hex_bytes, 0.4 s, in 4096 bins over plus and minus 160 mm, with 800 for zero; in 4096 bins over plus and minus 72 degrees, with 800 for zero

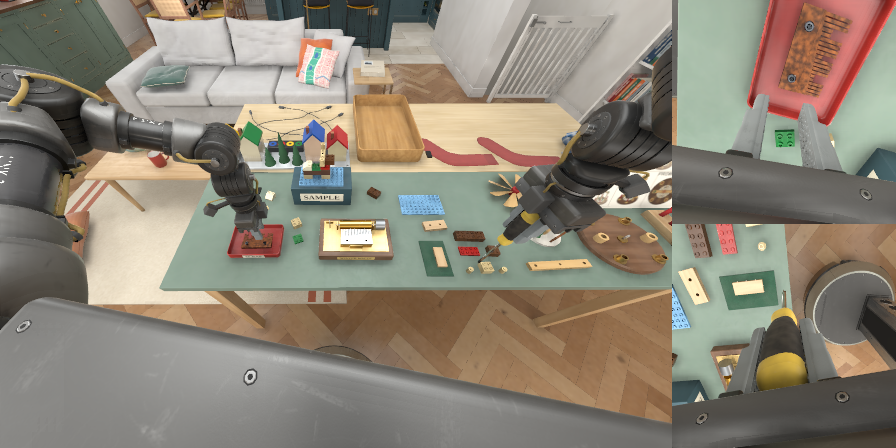R 361 372 251, 0 100 0, 12 0 -99, 29. L -233 564 377, 0 100 0, -9 0 100, 28. Base. Head 10 54. Camera 668, 0 81 58, 100 0 0

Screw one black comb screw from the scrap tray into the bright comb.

800800800800800800FFD83A83C81D8037FE76DC2C800800800800800
